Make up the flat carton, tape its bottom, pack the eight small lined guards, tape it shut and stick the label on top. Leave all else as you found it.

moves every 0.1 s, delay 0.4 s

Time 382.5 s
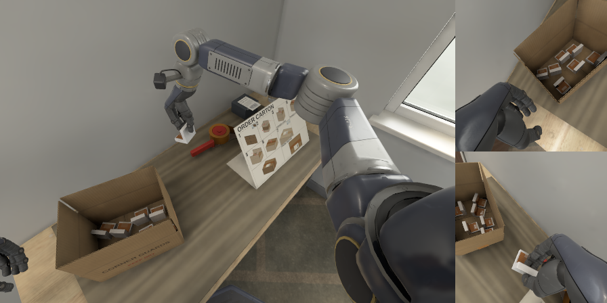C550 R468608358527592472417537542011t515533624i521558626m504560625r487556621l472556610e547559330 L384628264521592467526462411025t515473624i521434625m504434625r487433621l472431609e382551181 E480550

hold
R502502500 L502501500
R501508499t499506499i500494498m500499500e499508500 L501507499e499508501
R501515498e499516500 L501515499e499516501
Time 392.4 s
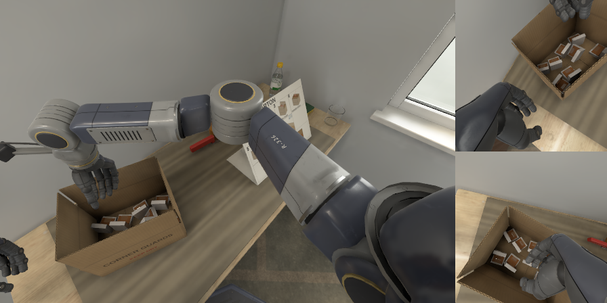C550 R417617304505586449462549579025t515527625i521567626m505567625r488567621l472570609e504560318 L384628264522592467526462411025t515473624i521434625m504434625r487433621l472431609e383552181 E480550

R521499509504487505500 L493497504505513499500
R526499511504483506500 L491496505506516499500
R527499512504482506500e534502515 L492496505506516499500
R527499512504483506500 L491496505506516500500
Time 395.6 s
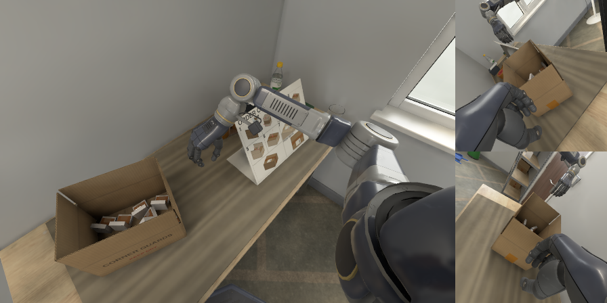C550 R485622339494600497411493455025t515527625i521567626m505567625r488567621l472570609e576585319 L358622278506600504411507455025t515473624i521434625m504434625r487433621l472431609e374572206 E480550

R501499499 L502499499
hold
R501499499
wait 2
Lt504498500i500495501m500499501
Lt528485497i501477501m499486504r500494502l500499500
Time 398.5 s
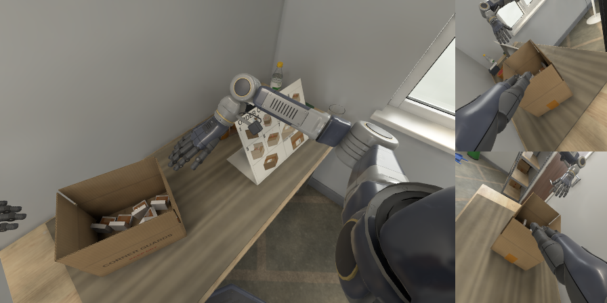C550 R484622339494600497411493455029t556604574i527644597m504653602r482645597l460622586e576585319 L358622278506600504411507455029t555396574i527356597m504347602r482356597l460377585e374572206 E480550

R502521499e499521500 L501520499e500521502
R501518499e499519501 L502517499e500519502
R501518499e499519501 L502517499e499519502
R501517499e499519501 L501517499e499519502
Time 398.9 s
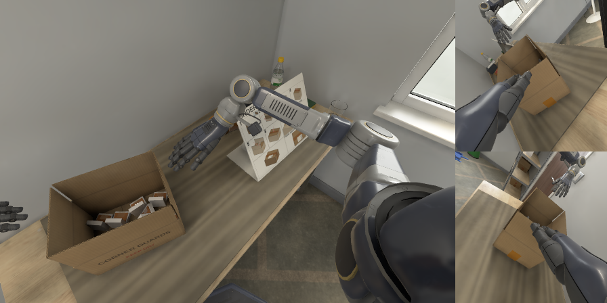C550 R484623339494600496411493455029t556604574i527644597m504653602r482645597l460623585e576585319 L358623278506600503411507455029t555396574i527356597m504347602r482356597l460377585e374572206 E480550

R501513499e499517502 L501513500e499517502
R501506499 L501506500
hold
hold
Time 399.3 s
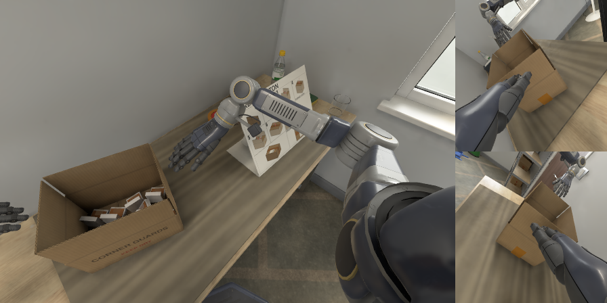C550 R484623339494600497411493455029t556604574i527644597m504653602r482645597l460623585e576585319 L358623278506600503411507455029t555396574i527356597m504347602r482356597l460377585e374572206 E480550

hold
hold
R490495494 L513495505
R478491488 L524491510
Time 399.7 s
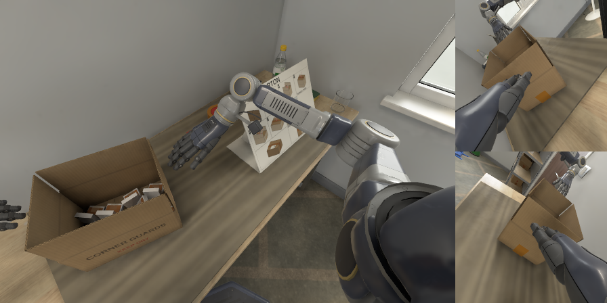C550 R484621339494600497411493455029t556604574i527644597m504653602r482645597l460623585e576584319 L358621278506600503411507455029t555396574i527356597m504347602r482356597l460377585e374571206 E480550

R472496484 L530496513500500499500
R470505483500500501500e481502507 L532505514500499498500e501506501
R471515484499499502500m500499502e482507504 L531514515501500498500e501510502
R475523485499499502500e483513501 L527522513501500498500m500499499e502515504
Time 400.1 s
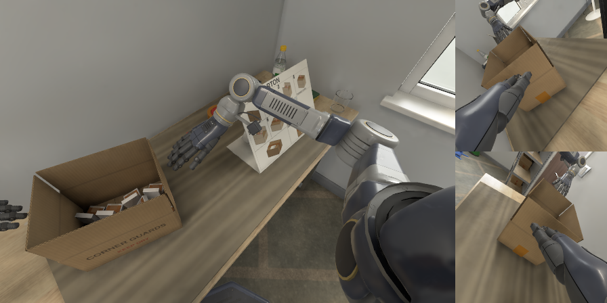C550 R482621338493600496411493455029t556604574i527644597m504653602r482645597l460623585e575584320 L360621279506600503411507455029t555396574i527356597m504347602r482356597l460377585e374571205 E480550

R482530486499500502500e489517496 L521529512501500498500m500499499e503518506
R490534486499500502500m502501499 L514533510501500499500e503519509
R500536486500499502500 L506535509501500499500e503518511
R507534486500499501500 L502534509501500498500m498503504
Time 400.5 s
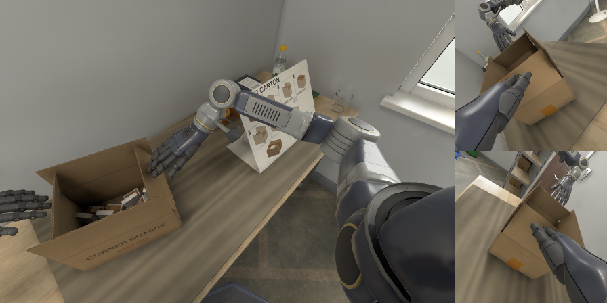C550 R470622332492600496411491455029t556604574i527644597m504652603r482645597l460623585e567585323 L373622285508600504411509455029t555396574i527356597m504347603r482356597l460377585e374574205 E480550

R509524489m505497505 L507524514503500495500m496504505
R509513493501499498500i501501499m505496505 L517515520504499492500i500500499m496504506r500501501
R508506496m504496506r501498502 L524509523505499491500i499501501m496505506r499501502
R508503497501499497500i501500499 L528506522504500491500m497504505e506514514
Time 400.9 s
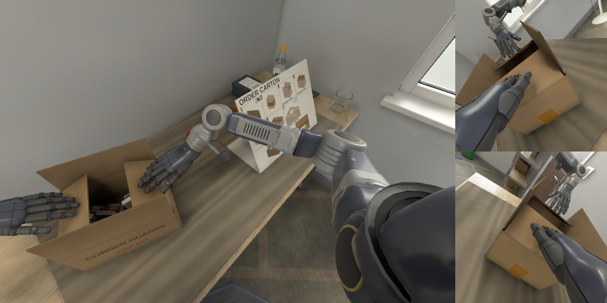C550 R464635326487599494411486456031t556604574i527644597m501657597r482645597l460623585e565593320 L379635290513599506412514455032t555396574i527356597m508342596r482355597l460377585e376582208 E480550

Rm503495506r501498503 L531505521504500493500m498503503e505511513
Ri500499501r501498503 L532506520503499494500m499502502e506512511
L532505519503499495500m501501501r500501500e507514511
Ri500499500m502495505r500499500 L531505518503500495500m502499499l500501501e507513512
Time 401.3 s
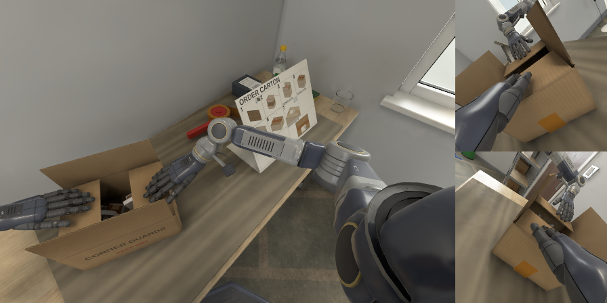C550 R467641323487599494411485456032t556604574i527645595m504657598r482646596l460623585e568597317 L386642298525596513414528457030t555396574i527356596m504345600r483355597l460377585e378591214 E480550

Ri500501498m502495505r500499500 L529507516502500495500l500501501
R503502500m501494506r500499501 L524510514502500496500
R504500500501500498500 L516515509502500497500m500499499
R506494499502501497500r500501500 L510517504
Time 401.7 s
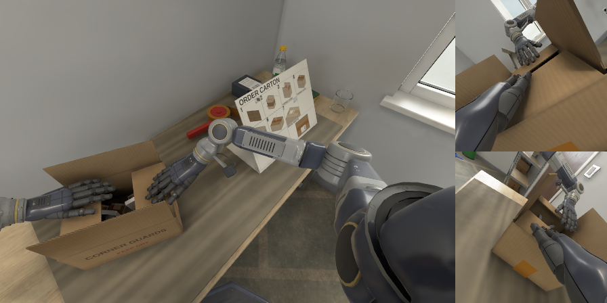C550 R467641323488599494411486456030t556604574i527643598m505655600r483645598l460623585e569597317 L399645307535592518418540458028t555396574i526357597m503348604r482356598l460377584e381597219 E480550

R510476497503503494500i500502496m500495506 L505512501
R514459494504506491500i500503495e510468513 Lt500500501m500500499l499499500
R512453489503510491500i500503496m499501499e508461515 L504509498501500498500m500502502
R507456483503511491500m499504495e502462514 Ll500500501
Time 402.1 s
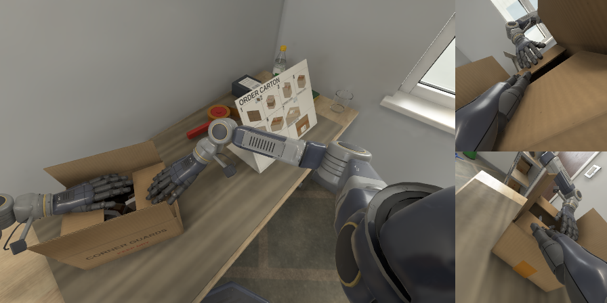C550 R467641322488599494411487456028t556604574i527642599m506653602r482644598l460623585e569597317 L409649313542588521421547460029t555396574i526357597m504347602r482356597l460378585e384602223 E480550

R501460477502513491500m499504495e493463514 Lt501501500m501503503l500502502
R496464472501515491500e485461515 Lt501500500m501503504l500501500
R494466469501516491500m500501499 Lm501503504e503504500
R493467468501516491500 Lm501503504l500499499
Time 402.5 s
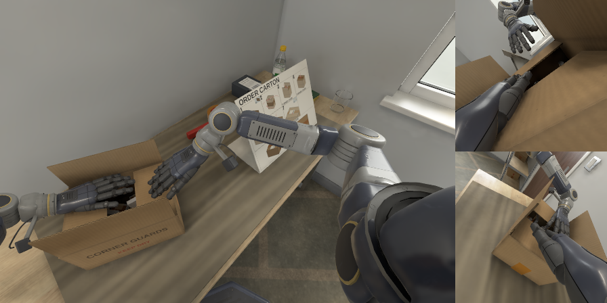C550 R472629321497600499408496462026t556604574i526642599m506648607r482645598l460623585e572585321 L409650314540589520420545460030t556396575i526357597m504344599r482356597l460376585e384602224 E480550

R491470467501516492500 Lm501504505
R489476465500515493500 Lm501505505
R483485460499514495500 Lt499500500m501505505
R478493454499513496500 Lm501504505
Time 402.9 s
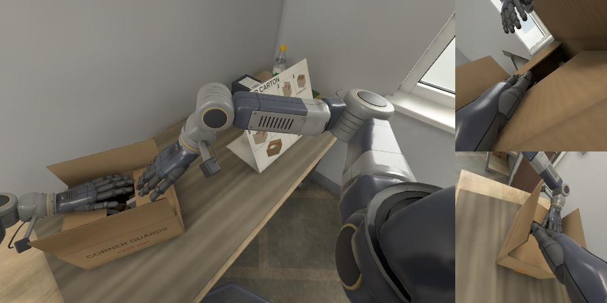C550 R472611311510599501402510482028t555604574i526642599m505653602r482645598l460623585e566567328 L409649314540589520420545460031t556397575i526357597m504344599r482356597l460378586e384601224 E480550

R477497452499512496500e440478494 Lm501504505
R476498453499512497500e440480488 Lt500499499m501504504l499500499
R475500455499512497500e441484483 Lt499499499
R473504459499511497500e444489479 Lt500499499
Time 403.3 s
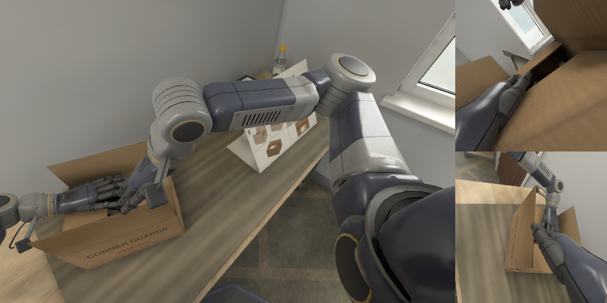C550 R466599293522598499403522507029t555604574i526642599m505653602r482645598l460623585e549553331 L409650314540589520421545459030t556396575i526357597m504347602r482356597l460377585e384601224 E480550

R469514469 Ll500500501
R465522481500502500500 Lt501500500m500503503
R468519496 Lt501501501l499500500
R476511508 Lt501501501
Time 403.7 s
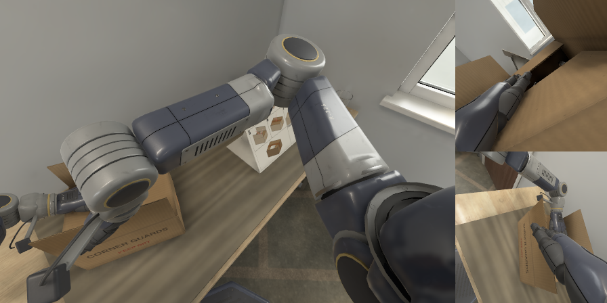C550 R456599272527596493407528524029t555604574i526642599m505653602r482645598l460623585e522544326 L409650314540589521421545459028t555396574i526357597m505348603r482356597l460377585e384601224 E480550

R488505509 Ll500499498
R497501504r500497502 Lm500502503l500500499
Rr499498502
Rr498500499 Lt499500500m500501502
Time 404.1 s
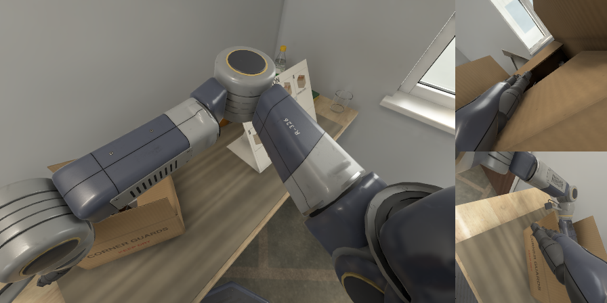C550 R442606263528595492409530530029t555604574i526642599m505653602r482645598l460623585e505547318 L410650314540589520420545460028t556396574i526357597m505348603r482356597l460377586e384601225 E480550

Rr498503496 Lm500500501
Lt499500500l500500501
R501500501r498503496
Lt499499500m500499499
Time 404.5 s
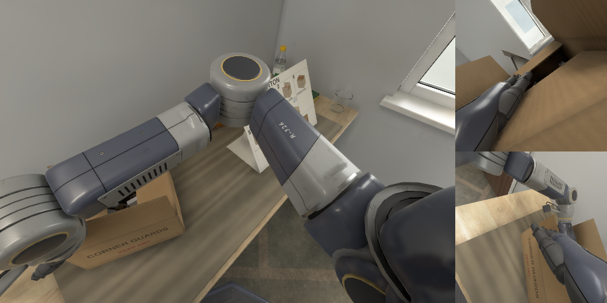C550 R438607265528596492409529529029t555604574i526642599m505653602r484642601l460623585e504548318 L410650314540589520420545460029t557396574i526357597m504348604r482356597l460377585e384601224 E480550

hold
Lt500499500
Rr497502498
Lt501500500
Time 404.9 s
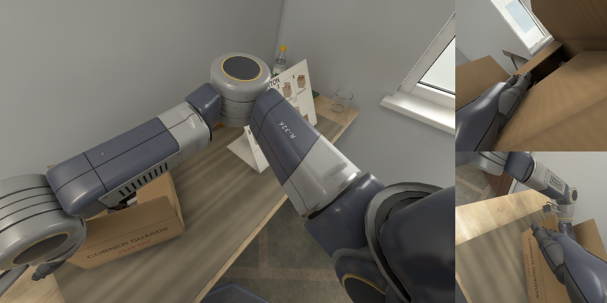C550 R438607265528596491409529529029t555604574i526642599m505653602r483643599l460623585e504548318 L410650314540589520420545459029t555396574i526357597m504348604r482356597l460377585e384601224 E480550

R497501507 Lm501500499
R492502518r497503497e504502503
R489507525r498504496e507503505 Lm501500498
R488513527r497505494e505506504
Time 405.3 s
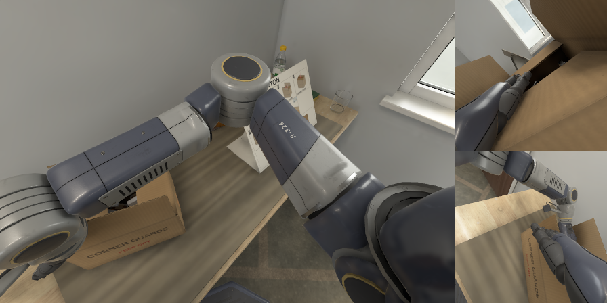C550 R438607265528596491409529529029t555604574i526642599m505653602r483643599l460623585e504548318 L410650314540589520420545459029t555396574i526357597m504347603r482356597l460377585e384601224 E480550

R489520525r497506493 Lm500499497
R490524521r497506493 Lm500499496
R493528516i500501498r497505493
R495530512i501502497 Lm500498495
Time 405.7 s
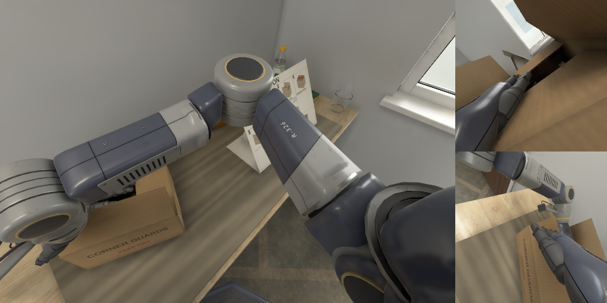C550 R434609273528596491409529529028t555604574i526642599m505653602r483643600l460623585e505549319 L409650315540589520420545459029t556396574i526357597m504348604r482356597l460377585e384601225 E480550

R498525509r498501499 Lt499500500m500500498
R500514504r501500500 Lm500501500
Rm499499501r502498502
R501503500 Lm500502503
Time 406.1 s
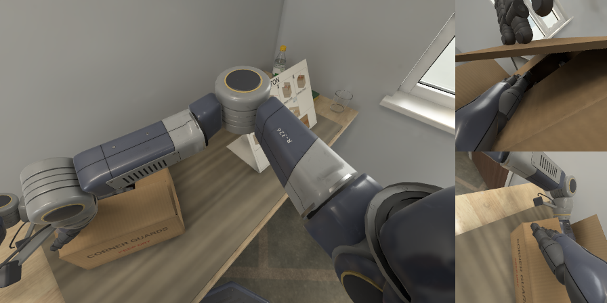C550 R430619280527596492409528529028t555604574i526642599m505653602r481647595l460623585e506555321 L409650314540589520420545459030t556396574i526357597m504345599r482356597l460377585e384601225 E480550

Rm498499502 Lt499500500
R509503504m498498503e505498503 Lm500503505
R522502512m498499502e519495510 Lt499500500
R533502518 Lm501504505
R537502520m495497504 Lt501500500m501503505
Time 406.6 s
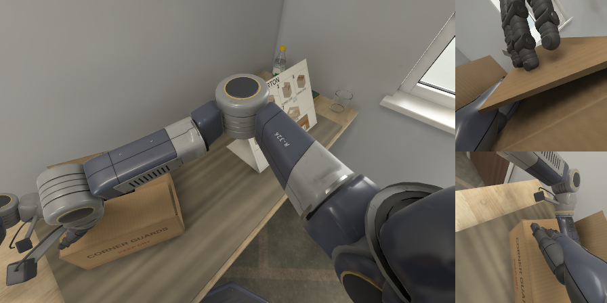C550 R430624281526596492408527530028t555604574i527642599m505654601r482645597l460623585e507559321 L409650314540589521420545459030t554396574i526357597m504344596r482356597l460377585e384601224 E480550

R532502517 L497502497t502501500m500504505
R521502511m494496505r499499501 L486492492t502500500m500504505l500500499
R511502505m494495506 L471485486501500499500t501500500m501504505e495489494
R505502501m494495506 L458487479500500500500m500501502e492484494
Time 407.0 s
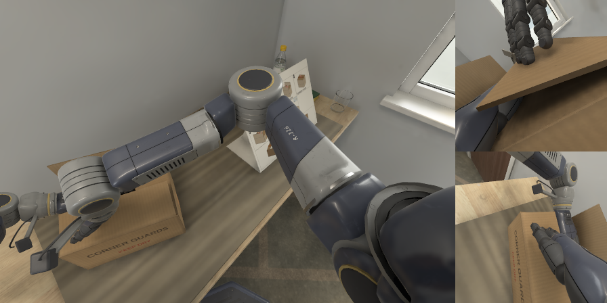C550 R435623285526596492408527529030t555604574i527642599m507657598r483645597l460623585e515557325 L410649315540589521420545459030t553396574i526357597m504344598r482356597l460377585e384601225 E480550

Rm494495506 L452491476500500501500t501501500m500499499e492484496
Rm496494506 L453492476499500502500t501500500m500498498e492485499
R504503500m497494507 L454491477498500503500l500500501e492484502
Rm497493508 L453490477498500503500m500499499e492483506
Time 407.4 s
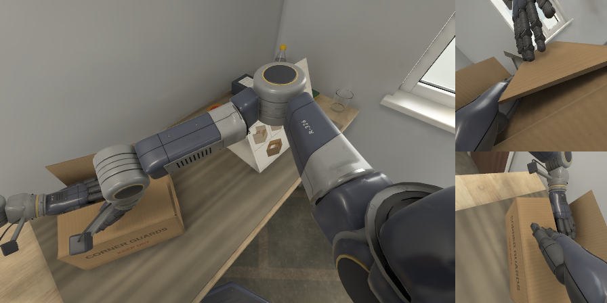C550 R445623290526596492408527529030t555604574i527642599m506657598r482645597l460623585e523557327 L403646311540589520420545460028t555396574i526357597m505349603r482356597l460378585e382599222 E480550

Rm497491510r501500500 L458487478498499504500t501500499e491481504
R503504500 L466482482496498506500t501500500
R503505500m498491509 L477473488494496509500
R504506500 L488464494492494511500
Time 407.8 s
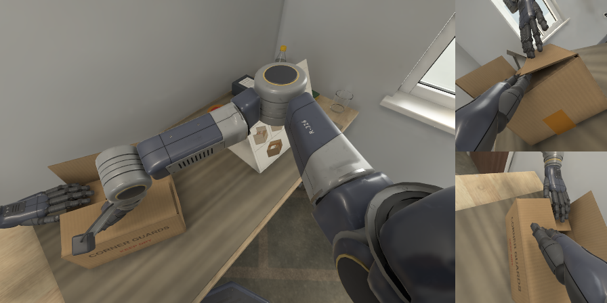C550 R446623290525596492408526529030t555604574i527642599m504657598r482645597l460623585e524557328 L383644301538591519419542459029t555396575i526357597m505347602r482356597l460377585e379593221 E480550

R504506500 L495458496491493513500e493470479
R504506500 L498457497491492514500t499499500e493466482
R504507500m498493507 L498458497491492513500t498499500e494464488
R503507500 L496458497491492513500t500500499
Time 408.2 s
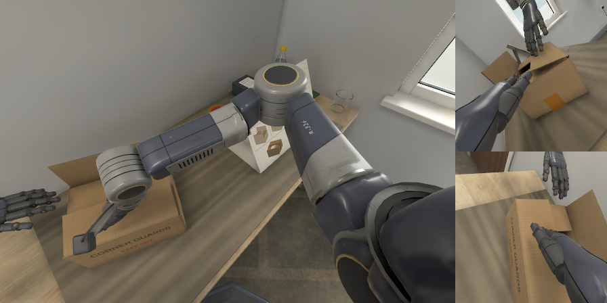C550 R446624290526596492408527529028t555604574i527642599m504654602r483645597l460623585e525557328 L367636293529594515418533454030t557396575i526357597m505347602r482356597l460377586e376585219 E480550

R503507500 L498460500491492513500t501500500
R504506500 L503463505491492513500t500501500
R504507500 L512470516490492512500t499500500e499466516
R504507500m499493507 L522479529490491511500e500467529
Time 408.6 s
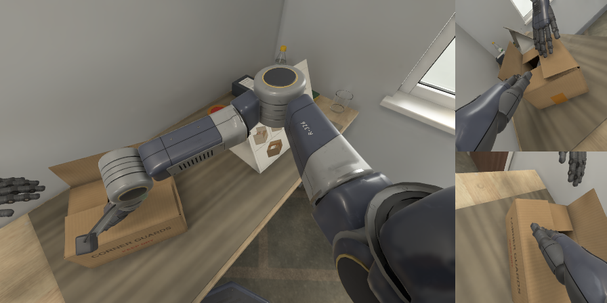C550 R446626291526596492408527529028t555604574i527642599m504653602r483645597l460623585e524558328 L364618291508600504419509441029t556396574i526357597m505347602r482356597l460377586e373570211 E480550

R503508500 L529487537489490511500e502472540
R503508500 L532492539489490510500e504483546
Rm499494507 L532502532492492508500e504496540
R504506499 L530519518496496504500t501500500
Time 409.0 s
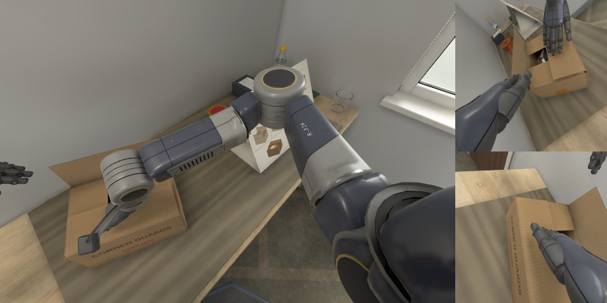C550 R446627291526596492408527529028t555604574i527642599m504652603r483645597l460623585e525559328 L364602294489599489428485432030t555396574i526357597m505347602r482356597l460377586e372555213 E480550

Rm498494506 L523524500500500500500
L515515483503503498500
L507511474506507495500i501500500
L503516472509510492500i503501501e496524464
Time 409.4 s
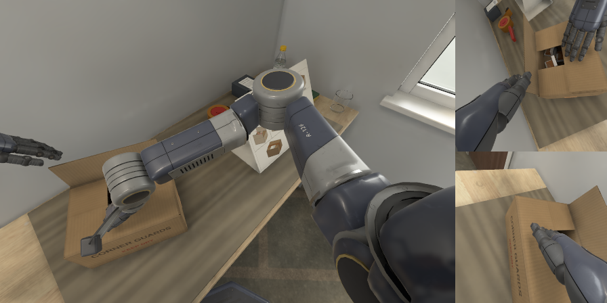C550 R445628291525597492408526529028t555604574i527642599m504653602r483645597l460623585e524560328 L376599309478593471442464427029t555396574i526357597m505347602r482356597l460377586e373547230 E480550

L500522474510512490500i504502502e498528465
Rm497494506 L500527477509513490500e502535470
Rm496494506 L499531481508513490500i507503504e504539478
Rm495494506 L497533484508514489500i506503504e506538484
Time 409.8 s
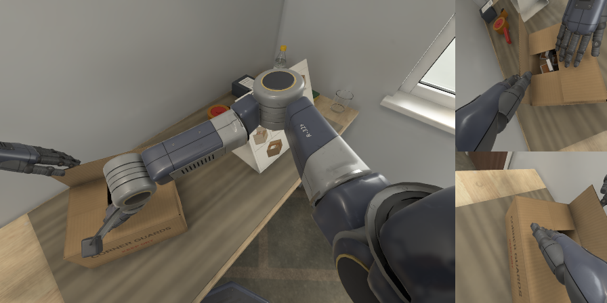C550 R445628291524597493408525529028t555604574i527642599m504653602r483645597l460623585e524560328 L383606306478594474440466428030t556396574i523356596m505347602r482356597l460377586e372553224 E480550

L496536487508514489500i506504505e506535493
Rm494494506 L496536491507513490500i507505507
Rm493494506 L495536494506511491500i507508510
R503506501 L495533496504509493500i507507508m500501502
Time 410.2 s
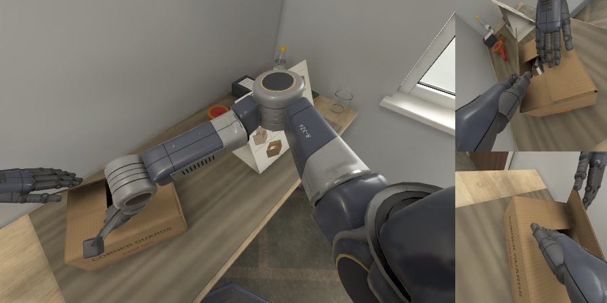C550 R445629291524597493408525529028t555604574i527642599m507652603r483645597l460623585e524560328 L383619297492599493424489436031t556396574i522353592m505347602r482356597l460377586e372568210 E480550

R506500500i500503497m493495506 L494519499502507496500i505507508
R512488498499502497500e504490501 L490498502501504499500i503507507m501503504e500501508
R517474494500502499500m494496505e510482502 L484477504i501507507m501504504e494485511
R521462490500501501500m497496504e514478502 L480461505i500507507e490473515
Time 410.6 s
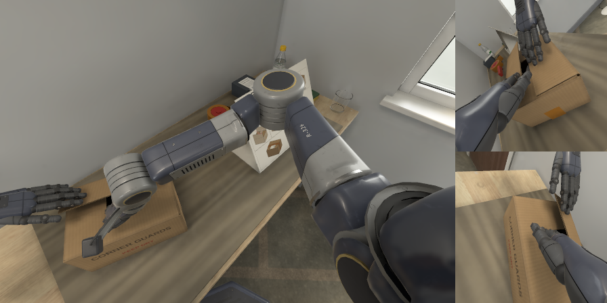C550 R445628291524597493408525529028t555604574i527642599m506652603r483645597l460623585e524560328 L382633294508600505414509449032t556396574i527353592m504345600r482356597l460377586e375582209 E480550

R523456489501500502500m499498502e517476502 L479453505m500500499e490469516
R523454489501500502500m499500500e518476500 L479451505i500504504m500499499e492467518
R518465491500500502500m504504496e514482499 L483461505i499502502e495473516
R509483495m505504495 L493481503i496495496
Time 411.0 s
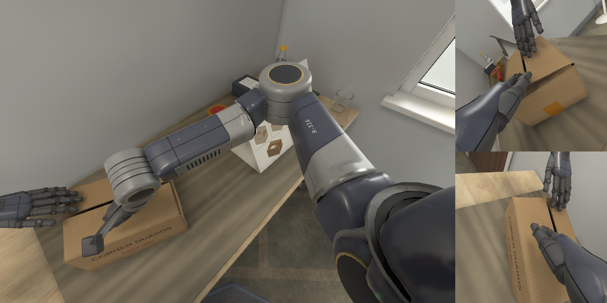C550 R448624290524597492408525530028t555604574i527644596m501651605r483645597l460623585e528556328 L379635294514599507412515454029t556396574i532357597m504346602r482356597l460377586e376582212 E480550

L499496500i496494494
R501500499500500499500 Li497495495
hold
hold
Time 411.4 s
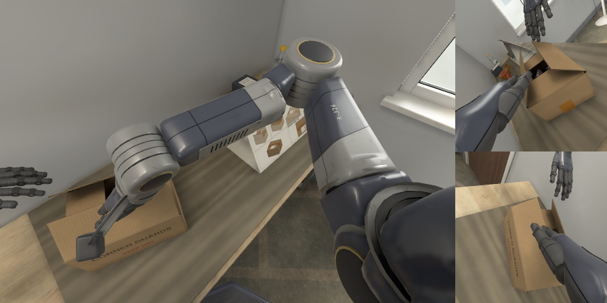C550 R457605286519598494407520530028t555604574i527644596m500650606r483645597l460623585e535547329 L368614297513599506412514455026t556396574i531363603m505347602r482356597l460377586e372570218 E480550

hold
R502499498
hold
R502500499
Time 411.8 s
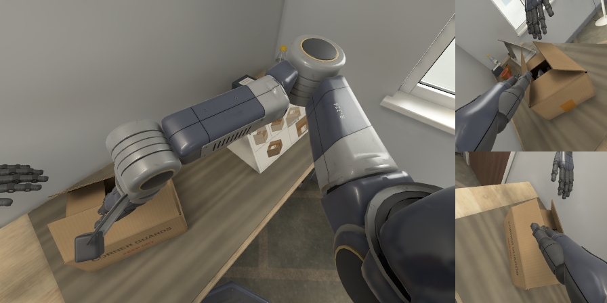C550 R458604285520598494407521530029t555604574i527644596m504653602r483645597l460623585e535546329 L368613297512599506412514455029t556396574i527357597m505347602r482356597l460377586e372569218 E480550

hold
hold
R501499499
R501496499 L502496500
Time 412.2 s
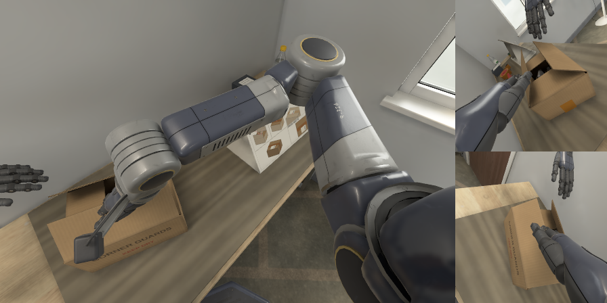C550 R458604285520598494407521530029t555604574i527644596m504653602r483645597l460623585e535546329 L368613297512599506412514455029t556396574i527357597m505347602r482356597l460377586e372569218 E480550

R501490499e500492500 L502490500e500491503
R502484500e501484500 L502483499e500483503
R502479500e501479500 L501478499e500478503
R502475499e500478500 L501474499500500500500e500478503
R501473499e500478500 L502473499e500477503
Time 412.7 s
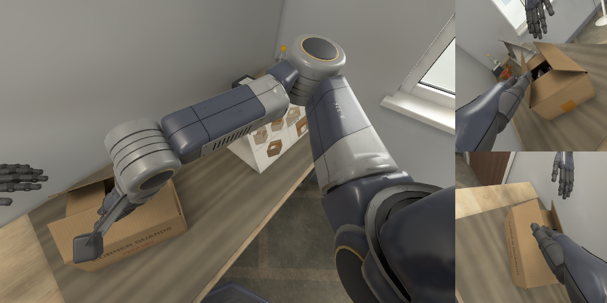C550 R458603285520598494407521530029t555604574i527644596m504653602r483645597l460623585e535546329 L368612297512599506412514455029t556396574i527357597m505347602r482356597l460377586e372569218 E480550

R501475499e500478500 L502475499e500477502
R501478499e500479500 L501477499e500478502
R501479500e500480500 L501478499e500480503
R502480500e500480500 L502479499e500480503
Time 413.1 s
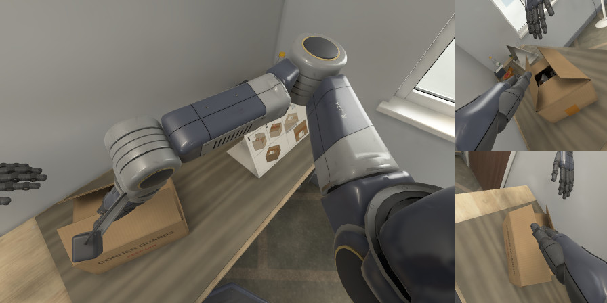C550 R458603285520598494407521530029t555604574i527644596m504653602r483645597l460623585e535547329 L368611297513599506412514455029t556396574i527357597m505347602r482356597l460377586e372570218 E480550

R502479499e500479500 L502478499e500478502
R502479499e500480500 L502479499e500479502
R502479499e500480500 L502479499e500480503
R501478499e500479500 L502478499e500479503
